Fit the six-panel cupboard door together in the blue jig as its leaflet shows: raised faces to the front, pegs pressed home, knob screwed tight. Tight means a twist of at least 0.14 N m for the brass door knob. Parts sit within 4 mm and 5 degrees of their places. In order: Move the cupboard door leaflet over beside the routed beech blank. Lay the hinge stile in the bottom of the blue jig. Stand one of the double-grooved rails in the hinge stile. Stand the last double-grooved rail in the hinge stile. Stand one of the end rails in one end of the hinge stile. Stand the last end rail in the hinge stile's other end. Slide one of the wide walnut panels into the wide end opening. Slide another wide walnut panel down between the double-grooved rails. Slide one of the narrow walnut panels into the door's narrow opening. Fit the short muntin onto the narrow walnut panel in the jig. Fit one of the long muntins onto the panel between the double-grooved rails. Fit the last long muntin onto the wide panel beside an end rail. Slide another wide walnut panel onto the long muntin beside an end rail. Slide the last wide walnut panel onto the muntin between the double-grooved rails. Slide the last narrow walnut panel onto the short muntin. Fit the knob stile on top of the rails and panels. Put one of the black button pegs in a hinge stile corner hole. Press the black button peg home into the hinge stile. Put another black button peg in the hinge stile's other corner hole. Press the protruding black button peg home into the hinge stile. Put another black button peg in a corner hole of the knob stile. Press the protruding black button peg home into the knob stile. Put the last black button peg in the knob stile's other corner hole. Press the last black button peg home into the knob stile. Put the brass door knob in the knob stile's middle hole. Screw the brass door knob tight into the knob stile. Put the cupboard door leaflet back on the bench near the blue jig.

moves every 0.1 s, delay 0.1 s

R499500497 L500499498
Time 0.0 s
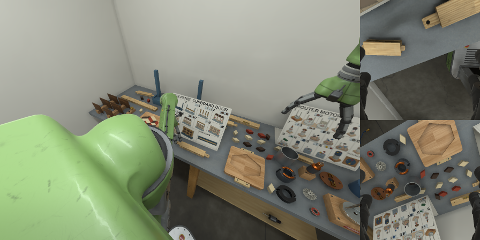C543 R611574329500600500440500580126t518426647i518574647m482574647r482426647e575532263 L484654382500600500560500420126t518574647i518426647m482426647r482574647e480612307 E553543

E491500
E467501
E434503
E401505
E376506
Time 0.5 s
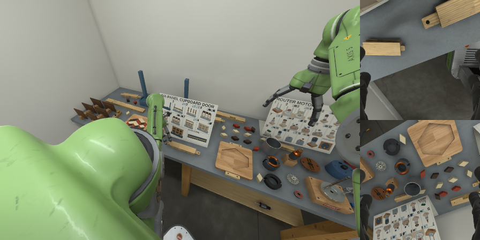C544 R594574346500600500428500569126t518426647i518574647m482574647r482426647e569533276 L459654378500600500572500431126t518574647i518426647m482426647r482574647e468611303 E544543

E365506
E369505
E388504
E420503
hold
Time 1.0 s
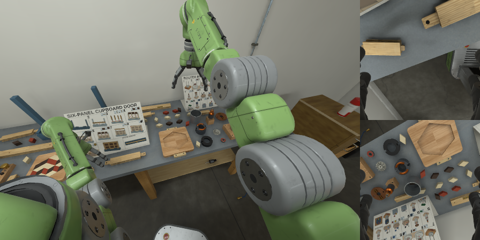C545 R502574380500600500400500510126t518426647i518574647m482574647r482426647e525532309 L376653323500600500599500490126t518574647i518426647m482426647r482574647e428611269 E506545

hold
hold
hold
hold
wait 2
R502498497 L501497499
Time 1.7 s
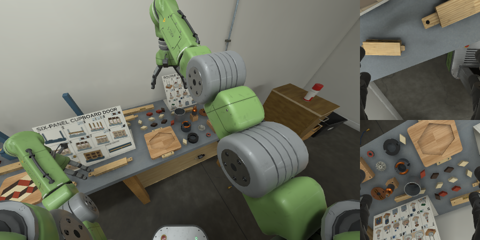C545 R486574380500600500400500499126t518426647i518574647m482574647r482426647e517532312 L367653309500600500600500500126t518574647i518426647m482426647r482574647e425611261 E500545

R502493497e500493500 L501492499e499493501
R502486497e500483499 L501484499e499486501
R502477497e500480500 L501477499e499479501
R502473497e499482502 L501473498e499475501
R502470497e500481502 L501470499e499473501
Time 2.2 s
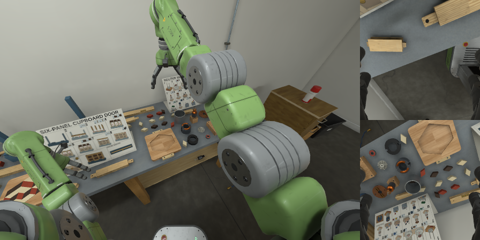C545 R486573380500600500400500499126t518426647i518574647m482574647r482426647e517533311 L367653309500600500600500500126t518574647i518426647m482426647r482574647e425612261 E500545

R503474497e500480501 L501473499e499475501
R502477498e500479501 L501475499e499476501
R502479498e500479500 L501477499e499478501
R502478498e500478500 L501478499e499478501
R502481497e500476499 L501482498e500481501
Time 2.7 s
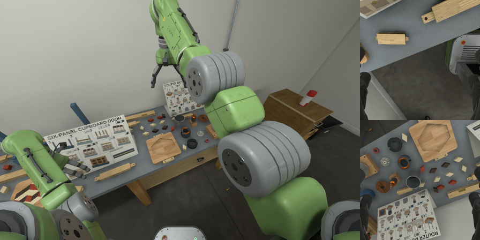C545 R486573380500600500400500499126t518426647i518574647m482574647r482426647e517534312 L367652309500600500600500500126t518574647i518426647m482426647r482574647e424611262 E500545

R502488497e500482499 L501487498e500487501
Re500494500 L502495499
hold
hold
hold
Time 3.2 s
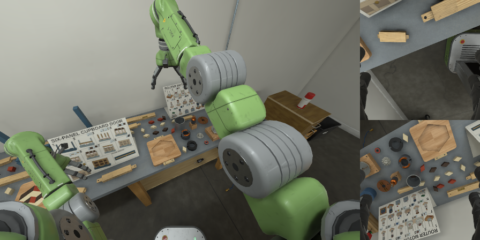C545 R486574380500600500400500499126t518426647i518574647m482574647r482426647e517532312 L367654309500600500600500500126t518574647i518426647m482426647r482574647e425611262 E500545

hold
B502499501
B509495503
B520490507
B530485510
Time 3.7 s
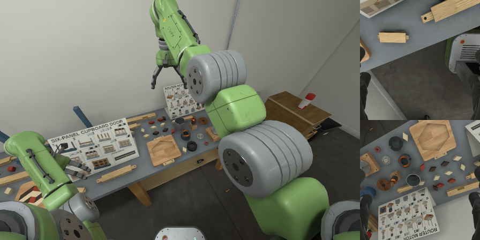C545 R486573380500600500400500499126t518426647i518574647m482574647r482426647e518532313 L368653310500600500600500500126t518574647i518426647m482426647r482574647e425611263 E500545

B539480513
B545477514
B546477515
B545478515
B540480514
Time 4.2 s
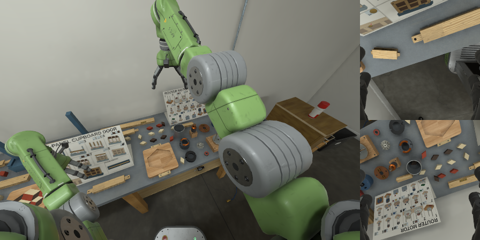C546 R486575380500600499400500499126t518426647i518574647m482574647r482426647e516532308 L367653309500600499600500500126t518574647i518426647m482426647r482574647e423611258 E500545

B534483512
B524488509
B513493505
hold
hold
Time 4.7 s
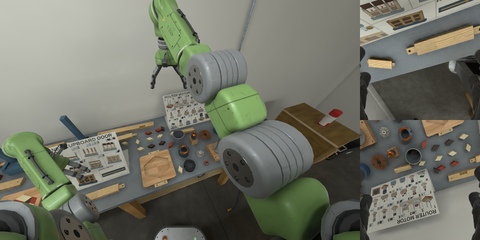C546 R485574379500600499400500499126t518426647i518574647m482574647r482426647e516531309 L367653308500600500600500500126t518574647i518426647m482426647r482574647e424611259 E500545

hold
hold
hold
hold
hold
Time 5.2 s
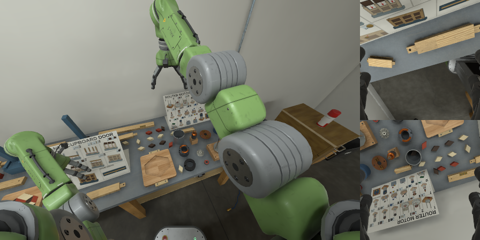C545 R486574380500600500400500499126t518426647i518574647m482574647r482426647e517532312 L367654310500600500600500500126t518574647i518426647m482426647r482574647e425611262 E500545

hold
hold
hold
L506491508501500506500t500497500i500503500m500503500r500497500
L511481521502501513500t500492500i500509500m500509500r500491500
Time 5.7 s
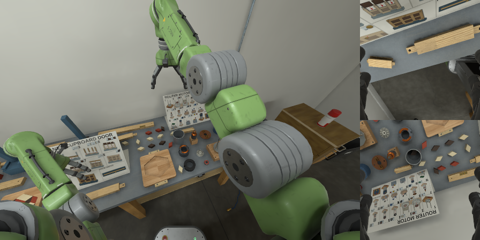C545 R486574380500600500400500499126t518426647i518574647m482574647r482426647e517532312 L367653309499600500600501501126t518574647i518426647m482426647r482574647e425611261 E500545

L511471530501505517500t500488500i500512500m500512500r500488500
L506464533500510518500t500489500i500511500m500511500r500489500
L498462534496517514500t500492500i500511500m500511500r500489500
L490465533491523508500t500494500i500511500m500511500r500489500
L485472531487526502500t500495500i500511500m500511500r500489500
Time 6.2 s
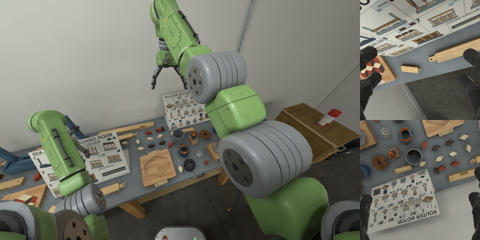C545 R486574380500600500400500499126t518426647i518574647m482574647r482426647e516532312 L368637326473596501594527481101t518559647i518442647m482442647r482558647e428610268 E500545

L485481530486527499500t500495500i500511500m500511500r500489500e480470537
L487490528485527496500t500493500i500511500m500511500r500489500e482470535
L490496526484527494500t500492500i500511500m500511500r500489500
L493501526484526493500t500491500i500510500m500510500r500490500
L494506525484525493500t500491500i500505500m500505500r500495500
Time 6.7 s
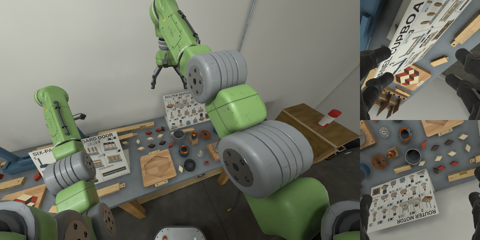C545 R486574380500600500400500499126t518426647i518574647m482574647r482426647e517532311 L361631341476596486574508433074t518549647i518459647m482459647r482541647e418595287 E500545

L495510522484525492500t500491500i500504500m500504500r500496500
L496513519484524492500t500492500
L498513513486521492500t500499499i500507499m500507499r500493499
L499510507489517494500t500492499i500517497m500517497r500483497
L500506502494510497500t500498500i500502500m500502500r500498500
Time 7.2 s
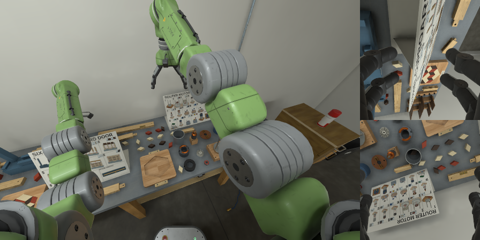C546 R486574380500600500400500499126t518426647i518574647m482574647r482426647e517531311 L358636351481592466540476411056t518539647i518466646m482466646r482534646e411585305 E500545

Li500495501m500495501r500505501
hold
hold
L502499497
hold
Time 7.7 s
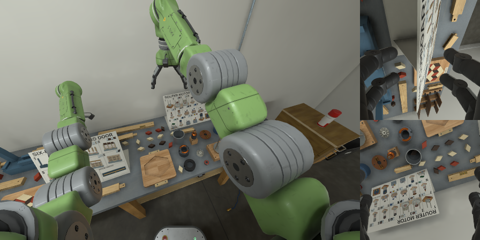C545 R486574379500600500400500499126t518426647i518574647m482574647r482426647e517531311 L358637352480591465534473410055t518536647i518465647m482465647r482535647e410584308 E500545

L501504496
L499513492
L498520489500501500500
L497520488
L498519489
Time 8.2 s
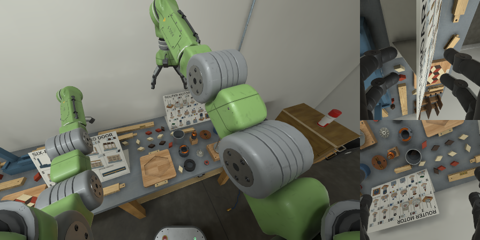C546 R486574379500600500400500499126t518426647i518574647m482574647r482426647e517531311 L356644350480591465533472410055t518536647i518465647m482465647r482535647e410589306 E500545

L498518490e498517496
L499514492e498514498
L500506495
hold
hold
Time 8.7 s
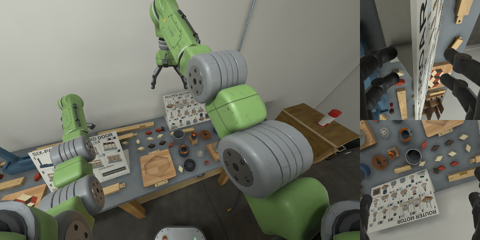C545 R486574380500600500400500499126t518426647i518574647m482574647r482426647e517532311 L355651347480591465533472410055t518536647i518465647m482465647r482535647e410596303 E500545

hold
hold
hold
L503498497
L504497497
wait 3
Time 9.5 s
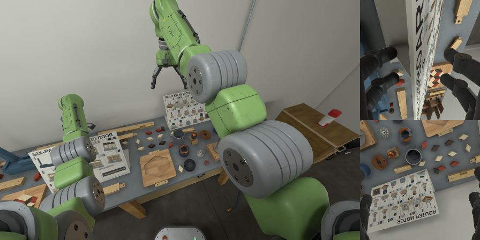C545 R486574379500600500400500499126t518426647i518574647m482574647r482426647e517532311 L356650346480591465533472410055t518536647i518465647m482465647r482535647e410597303 E500545

Lt500495500i500505500m500505500r500495500
hold
Lt500495500i500505500m500505500r500495500
Lt500495500i500506500m500506500r500494500
Lt500495500i500506500m500506500r500494500
Lt500494500i500506500m500506500r500494500
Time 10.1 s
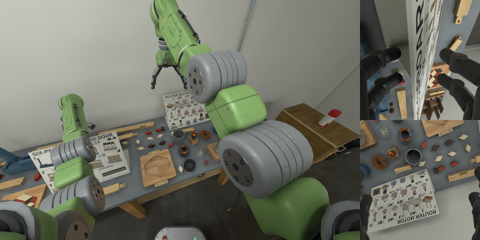C545 R486574379500600500400500499126t518426647i518574647m482574647r482426647e517532311 L356650346480591465533472410044t518530647i518470647m482470647r482530647e410597303 E500545

Lt500495500i500506500m500506500r500494500
Lt500495500i500506500m500506500r500494500
Lt500495500i500506500m500506500r500494500
Lt500495500i500506500m500506500r500494500
Lt500495500i500506500m500506500r500494500
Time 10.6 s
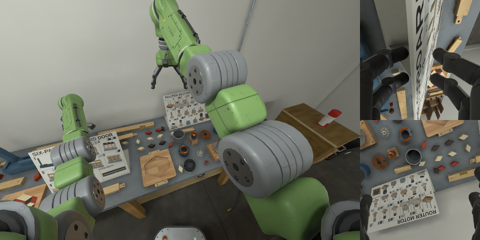C545 R486574379500600500400500499126t518426647i518574647m482574647r482426647e517532311 L355650346480591465533472410027t518522647i518479647m482479647r482521647e410597303 E500545

Lt500495500i500506500m500506500r500494500
Lt500495500i500506500m500506500r500494500
Lt500495500i500506500m500506500r500494500
Lt500495500i500506500m500506500r500494500
Lt500495500i500506500m500506500r500494500
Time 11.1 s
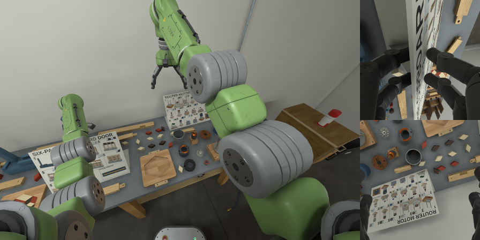C545 R486574379500600500400500499126t518426647i518574647m482574647r482426647e517532311 L355650346480591465533472410011t518514647i518487647m482487647r482513647e410597303 E500545

Lt500499500i500506500m500506500r500494500
Lt500495498i500507497m500507497r500493497
Lt500486493i500519489m500520489r500480489
Lt500477486i500530479m500532478r500468478
Lt500475485i500532477m500535475r500465475
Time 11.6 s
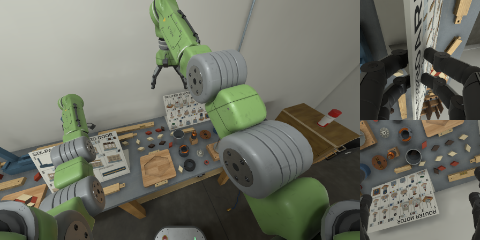C545 R486574380500600500400500499126t518426647i518574647m482574647r482426647e517532311 L355650346480591465533472410000t518510646i518495646m482493647r482507647e410597303 E500545

Lr500466477
Lt500477487
Lr500467478
hold
L503497495501500501500
R503501496 L505494491504500501500
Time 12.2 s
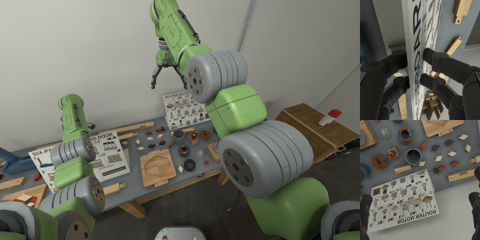C545 R486574379500600500400500499126t518426647i518574647m482574647r482426647e517532311 L356650346480591465533472410000t518508645i518495645m482493646r482506646e410597303 E500545

L506492486505500502500
L507491484505499502500
L508491484505499502500
L508492485506500502500
L507491486505500502500e509506483
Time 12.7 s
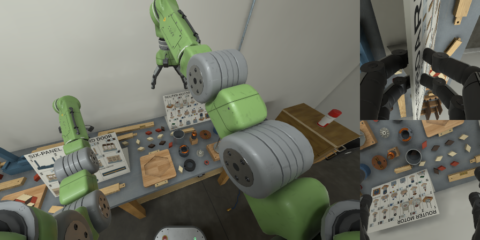C545 R486574379500600499400500499126t518426647i518574647m482574647r482426647e517531311 L358647341478593472534481408000t518508645i518495645m482493646r482506646e414603294 E500545

L507491486505500502500e509502484
L507492485505500502500e509502483
L507493483506500502500e510505481
Re499506502 L507492482506499503500
L508491481507499503500
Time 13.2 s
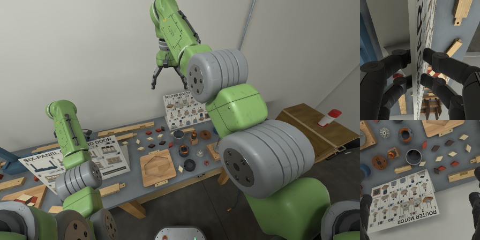C545 R486574379500600499400500499126t518426647i518574647m482574647r482426647e517531311 L361644334474595483534492406000t518508645i518495645m482494646r482506646e420607283 E500545

L509491481507500502500
L508491481507500502500
L507489482506500503500
L506483487504500502500
L504477493
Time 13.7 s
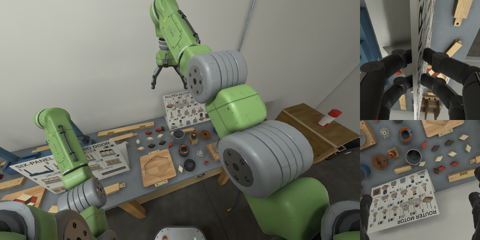C545 R486574380500600499400500499126t518426647i518574647m482574647r482426647e517532311 L364640325468595495534507406000t518508645i518496645m482494646r482506646e426613272 E500545

L502473497
L501476498
L501486498
hold
hold
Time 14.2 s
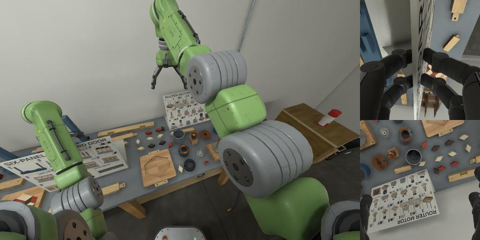C545 R486574380500600500400500499126t518426647i518574647m482574647r482426647e517532311 L365629323468595496534508406000t518508645i518496645m482494646r482506646e426606271 E500545

R509510504502496498500 L505498500501502501500i500531479m500534475r500467477
R517522513503491495500 L508498503501504501500
R521530518503489493500 L511498505500506500500
R523532521504488492500 L513498506500507500500
R525535523504486491500 L514499506500508500500
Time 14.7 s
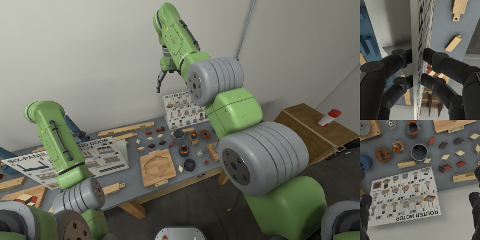C545 R491581386506600503401507489126t518426647i518574647m482574647r482426647e518537314 L367629325468595498529508405000t518508645i518496645m482494646r482506646e428607272 E500545

R527536525505485490500e502538511 L514499506501509500500
R529537525506484489500e502538512 L515497506501510500500
R531537525505484489500e505530507 L516498506500510500500
R531536524505484489500e505527508 L517498506500510500500
R532534526506484488500e506528506 L517498506500510500500
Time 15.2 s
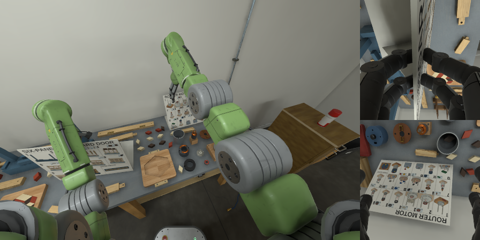C545 R505601400522597514410526464126t518426647i518574647m482574647r482426647e519553319 L374629329468595504513508401000t518508645i518496645m482494646r482506646e431609270 E500545

R533536525506484487500e505530506 L517499506500509500500
R533533526506484486500e507527505 L517497507501509500500
R534533526506484485500e508525503 L518498506501510500500
R535531527507483485500e509525502 L519498506500510500500
R535531527507482483500 L519498506500510500500
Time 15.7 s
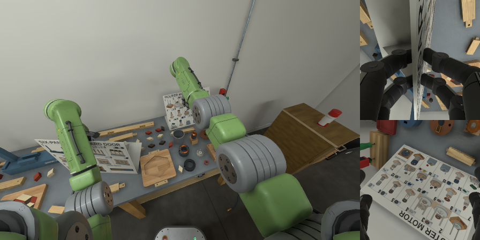C545 R522619415538587531433549444126t518426647i518574647m482574647r482426647e523566322 L383629333469594510495509400000t518508645i518496645m482494646r482506646e434610269 E500545

R537529527507481482500 L519498507500509499500
R537528526508480480500 L520498507500509499500
R537525526509480478500 L520497507501510500500
R535522524510479477500 L520498507501510500500
R532516522511479476500 L520498507500510500500
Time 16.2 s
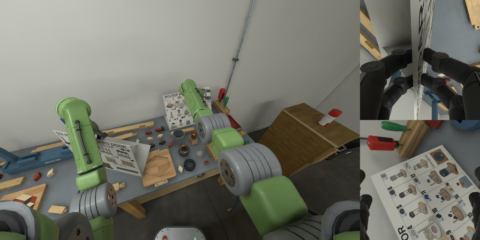C545 R541634431550567555476572434126t518426647i518574647m482574647r482426647e529586321 L392628338471595515477508403000t518508645i518496645m482494646r482506646e437611269 E500545

R527512517511479475500 L520498506500510500500
R521507514510479475500 L520497506501510500500
R515503509510479475500 L520497507501509500500
R509499506511478476500 L520498507500509500500
R502497501510478476500 L520498507500510499500
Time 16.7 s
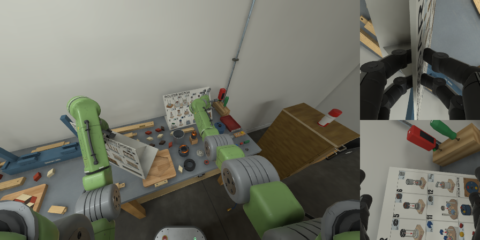C545 R554640442546533582533579449126t518426647i518574647m482574647r482426647e537608314 L402628343474594520460508409000t518508645i518496645m482494646r482506646e440612269 E500545

R498495496509479475500 L520498508500510499500
R492494491509479475500 L519497508501510500500
R488494487508478475500 L518497507501510500500
R484495483506478475500 L518497507500510500500e503504507
R483495479505480475500 L518498507500509500500
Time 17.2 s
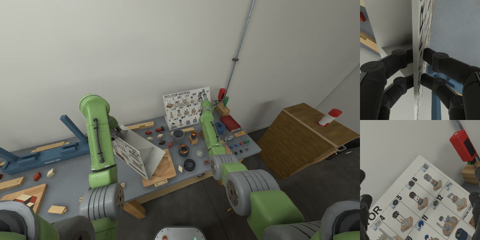C545 R550638441519505598579558482126t518426647i518574647m482574647r482426647e544625303 L412628348478594524444508417000t518508645i518496645m482494646r482506646e442612270 E500545

R485496480503484479500 L515498506501508500500
R489496483502489485500e506502486 L512498504501506499500
R490495485501491488500e504496489 L510498504500506499500t500478487i500530480m500535475r500466476
R490497481500490485500e505494487 L511498505500507500500
R489501475498487478500e506491482 L514498506500508500500
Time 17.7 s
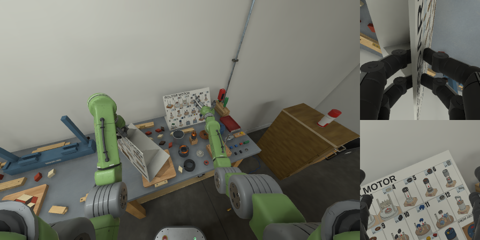C545 R542639434493498600596528507126t518426647i518574647m482574647r482426647e547633294 L420629352482595527433508426000t518508645i518496645m482494646r482506646e443614272 E500545

R490501469497487473500e506481478 L516497507501509500500
R493501465496488471500e504470475 L516498507501510500500e503497504
R498500463495490470500e503458473 L515497507501510500500
R504497462495493469500e502459471 L515497507501510500500
R511494462495496468500e501466470 L514497508500509500500
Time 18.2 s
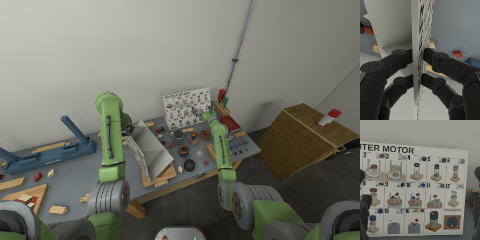C545 R537641419474513596594482528126t518426647i518574647m482574647r482426647e550641282 L427628356486594530422508438000t518508645i518496645m482494646r482506646e444613274 E500545

R516490463495498468500e500471471 L513497508500509499500
R522484463495500468500e500474473 L512497508501510499500
R527478463495502468500e499477475 L512498508501510500500
R529472463495503469500e499477478 L512497508501510500500
R528467464495504471500e498476481 L512497507500510500500
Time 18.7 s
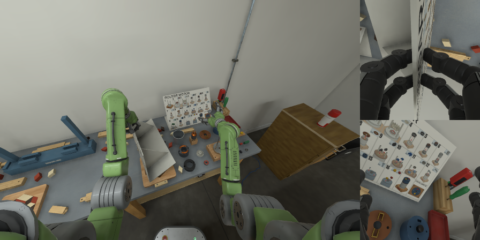C545 R548636400486535593569436534126t518426647i518574647m482574647r482426647e551646271 L434628361492594532412508453000t518508645i518496645m482494646r482506646e446613278 E500545

R526465464496504473500e498477483 L510497507500510500500
R524463465496504475500e498477485 L509497508501509500500
R522461465496504476500e498477488 L509497508501509500500
R520461465495503476500e498478491 L509497508500510500500
R518460464494503476500e498478494 L509497508500510499500
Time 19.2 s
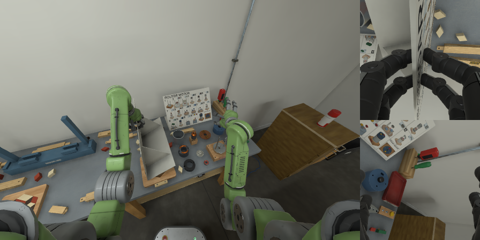C545 R562618381512541590533413536126t518426647i518574647m482574647r482426647e550647269 L440627367497594533405508469000t518508645i518496645m482494646r482506646e446612283 E500545

R516459463494502477500e498477495 L508497508501510499500
R513458458494500478500e498477491 L508497508501510500500
R510456448496495479500e500479480 L507498509500509500500
R511448433495491475500e501452424 L507498508500509500500
R513432419492489468500e499421389 L507496506501508500500
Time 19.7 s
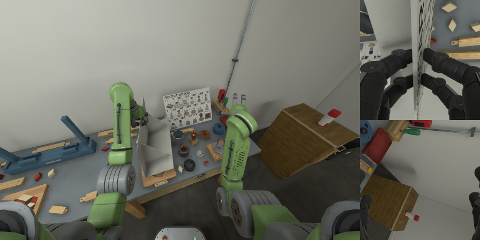C545 R570606371533544583505411545126t518426647i518574647m482574647r482426647e549643278 L445627372503595532401508487000t518508645i518496645m482494646r482506646e447610287 E500545

R513417412490489463500e498417400 L506495504501507500500
R511405410488488460500e497416416 L505497503501506499500
R509404419488489462500e498420436 L503498502501504499500
R506414438e498429454
R504434457493494479500e499446470
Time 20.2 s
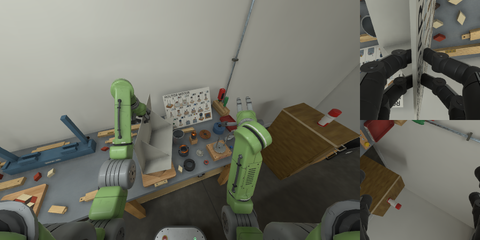C545 R572597353537542583478417552126t518426647i518574647m482574647r482426647e548635260 L447625376508594532400508499000t518508645i518496645m482494646r482506646e446609291 E500545

Re499469486 L499499499500500500500
L500499499
hold
hold
R501499499
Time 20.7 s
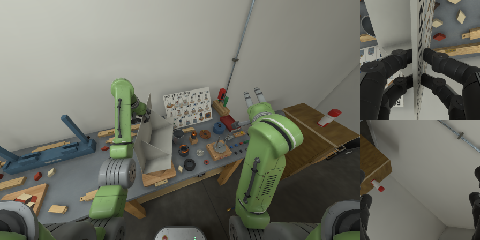C545 R574580343540540582460427555126t518426647i518574647m482574647r482426647e548622253 L447625376508594532400508500000t518508645i518496645m482494646r482506646e446609292 E500545

R501498497 L499499498
L499499498500500500500
hold
hold
hold
